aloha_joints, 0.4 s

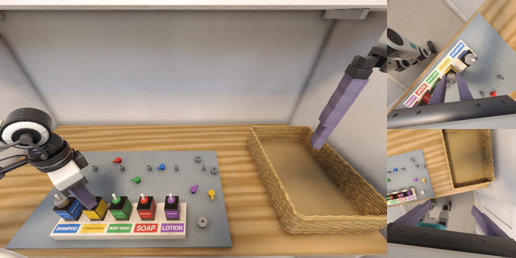R joints 140 36 -111 96 -50 97 -125, 405 -173 393, 0 0 -100, 0 -100 0, 128. L joints 81 103 -84 138 -91 86 -164, 257 392 136, 0 0 -100, 32 95 0, 30. Torso joints 399. Base. Head 20 37. Camera 151 29 562, 75 27 -60, 34 -94 0
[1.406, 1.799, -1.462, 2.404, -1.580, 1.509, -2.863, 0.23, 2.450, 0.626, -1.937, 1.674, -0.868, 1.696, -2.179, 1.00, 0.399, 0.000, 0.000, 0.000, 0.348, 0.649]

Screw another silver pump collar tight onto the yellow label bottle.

[1.403, 1.799, -1.464, 2.405, -1.586, 1.504, -2.856, 0.32, 2.449, 0.624, -1.938, 1.673, -0.868, 1.696, -2.180, 1.00, 0.399, 0.000, 0.000, 0.000, 0.348, 0.649]
